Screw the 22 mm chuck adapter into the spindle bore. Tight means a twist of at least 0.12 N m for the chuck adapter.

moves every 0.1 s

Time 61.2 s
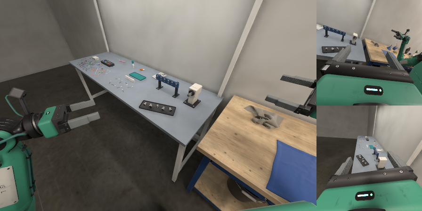C541 R601552336437507577573472563110e630631252 L450563321584507554554475420110e389641249

R499499499 L499499499
hold
R496497500501499501500
R492495502503498502500
R488492504504496503500e500500504
R483489506506495504500e501498504
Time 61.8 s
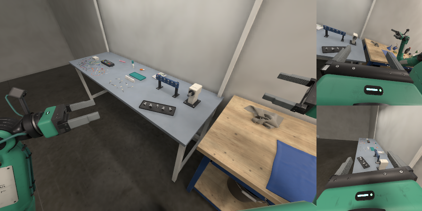C541 R598551337434503575572472564110e630631253 L450563321584507554554475420110e389641249

R478486507507494506500e499499507
R475483508508493508500e497500510
R472482509509492509500e497500511
R469480509510492511500e496500513
R468478510510492513500e495501514
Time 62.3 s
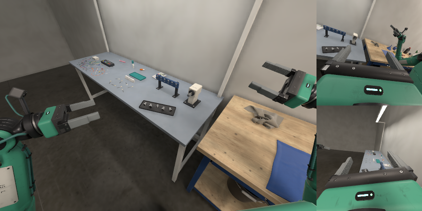C541 R584542343426481564567473569110e629630258 L450563321584507554554475420110e389641249

R468478510509492515500e495500515
R468479510508493516500e495500516
R469480511507494518500e494500517
R470482514505495520500e494499518
R471486516502496520500e493498519
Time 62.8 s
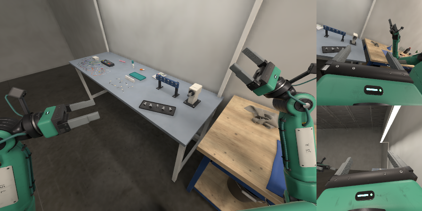C541 R566531350430449550565484574110e627629267 L450563321584507554554475420110e389641249

R472490518500497520500e493497519
R473497521497499520500e493497519
R473505525493502519500 L500500498
R473513527489504517500e494496519
R473521527487505515500e495494518
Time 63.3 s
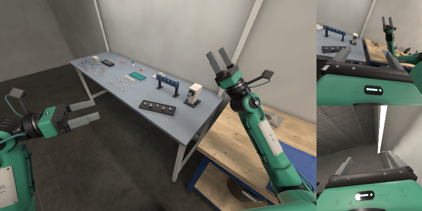C541 R551531363452432556566514574110e623628277 L450563320584507554554475420110e389641248

R472530528484506512500e495493519
R473537527482507509500e496492519
R474545525480509506500e497490518
R476551520480510503500e498489517
R477557516479510499500e498489517
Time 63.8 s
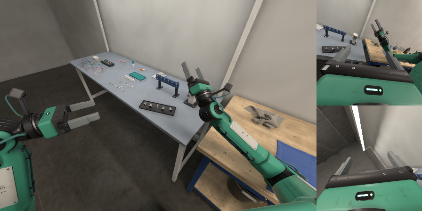C541 R536554377473449582571547553110e620624287 L450563320584507554554475420110e389641248

R481560511479511496500e498490516
R485561505479511494500e497490515
R489562500480511492500e497490514
R493559496482511491500e498491513
R497556492483511490500e497491513
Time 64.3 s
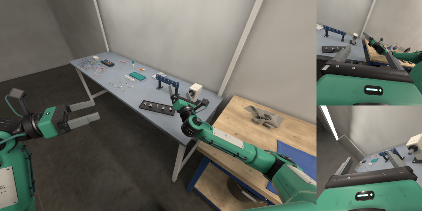C541 R528587380488486598585550518110e619619294 L450563320584507554554475420110e389641248

R501551490484510489500e498492511
R504545488486509489500e498494509
R506539487488508489500e499494508
R507533487489507490500e499494508
R508527488491506491500e499494506
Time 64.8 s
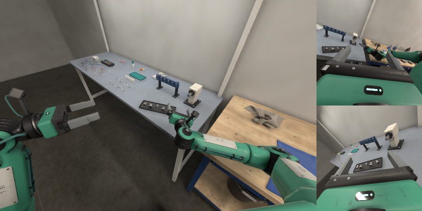C541 R530611374505511599594533492110e618616299 L450563320584507554554475420110e389641248

R507520490493504493500e499496504
R505514493495503495500e499497504
R504508495497503496500e498499503
R502504497e498499502
Re500500501
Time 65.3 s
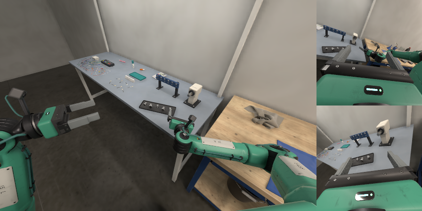C541 R532619371512518598596523484110e618614300 L450563320584507554554475420110e389641248

hold
hold
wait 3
R500498498
hold
hold
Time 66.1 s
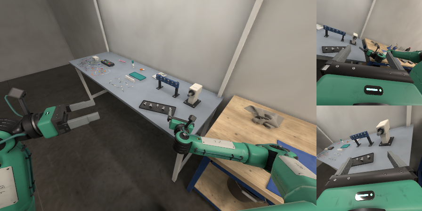C541 R532618370512518598596523484110e618614300 L450563320584507554554475420110e389641248

hold
R498500501498500500497
R495501505496500500488
R490504512493501500500
R485506517489502500488
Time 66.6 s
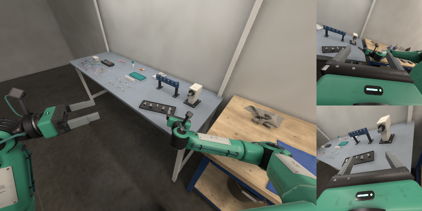C541 R530620373512524596596522482098e614614303 L450563320584507554554475420110e389641248

R481508521485502500500
R478509524483502499487 L500499499
R477510526483503499500
R477510526483503500487
R477509525482503500500
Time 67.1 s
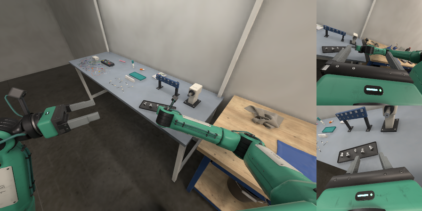C541 R517626389518555582595513470060e596614314 L450563320584507554554475420110e389641248

R478508524482502499488
R477508525483502500500
R479510524484503500493
R484514524486502500500
R491519525489501500500
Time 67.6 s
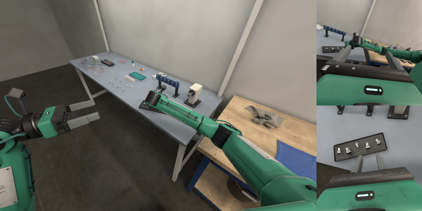C541 R506633403522577560593502464041e575609323 L450563320584507554554475420110e389641248

R501526526494501500500
R507530524
R508524518
R507515511
R504507504
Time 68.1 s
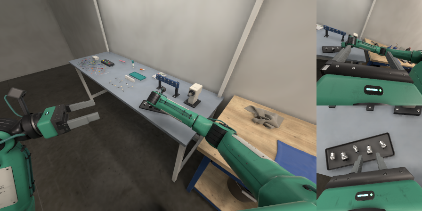C541 R508645413523579557593500463041e569608324 L450563320584507554554475420110e389641248

R502502500
hold
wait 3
R502499499
hold
hold
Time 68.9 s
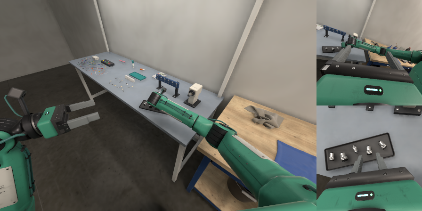C541 R508646413523578558593500463041e570609324 L450563320584507554554475420110e389641248

hold
R503505504499499500497
R504511509
R505515511
R505515511
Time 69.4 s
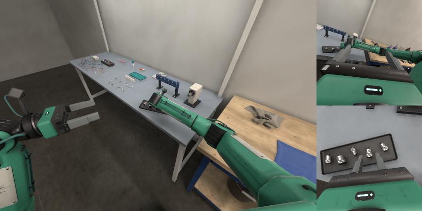C541 R510651417522579557593500464038e568609324 L450563320584507554554475420110e389641248

R505514509
R504511507
R503507505
R502503503
R502501501
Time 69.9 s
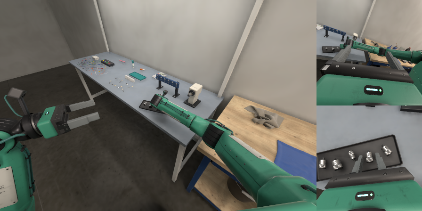C541 R511656421522579557593500464038e566609324 L450563320584507554554475420110e389641248

hold
hold
R501499499500500500462
hold
hold
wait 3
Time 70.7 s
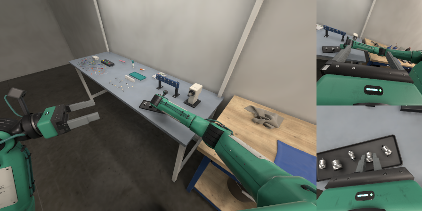C541 R511656421522579557593500464021e566609324 L450563320584507554554475420110e389641248

hold
hold
R499489497
R499479496500502500500
R504468494500504499500
R511462492499506498500
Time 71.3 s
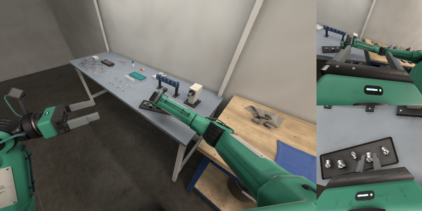C541 R511648419524579557592499461021e567607325 L450563320584507554554475420110e389641248

R526465492498508497500
R541472492498510497500
R549477492498511496500
R551478492497511496500
R550480493497511496500
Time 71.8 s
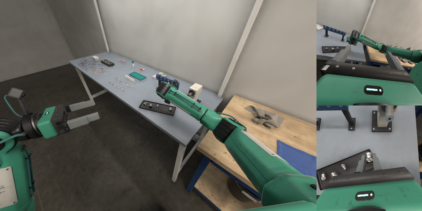C541 R532633415538579548584492446021e579602326 L450563320584507554554475420110e389641248

R547482495498511497500
R537487502499509497500
R528492509499507498500
R518496510499504498500
R510498507500502499500
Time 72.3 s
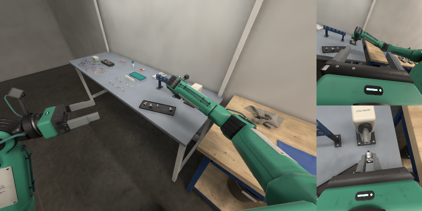C541 R550628418548578539575487435021e585598327 L450563320584507554554475420110e389641248

R505499503
hold
R501499499500500500500
hold
hold
R501499500
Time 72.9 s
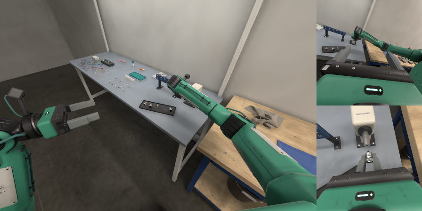C541 R551628419549578539574487434021e585598327 L450563320584507554554475420110e389641248

R502499501
R504500503
R505501505499500500500
R505500505
R505499504
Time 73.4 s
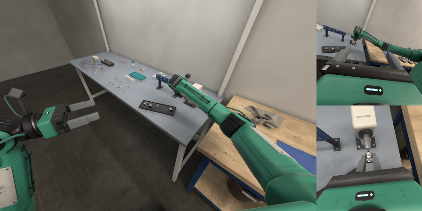C541 R553628422549579538574486434021e584597328 L450563320584507554554475420110e389641248

R504499503
R503499502
R502499501
R502499501
hold
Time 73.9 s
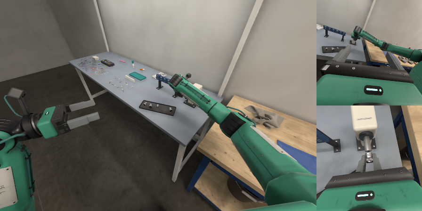C541 R554629423549578538574486434021e584596328 L450563320584507554554475420110e389641248

R502498501
hold
hold
R502498501506500506500
R502498501511500512500
R502498501513500514500
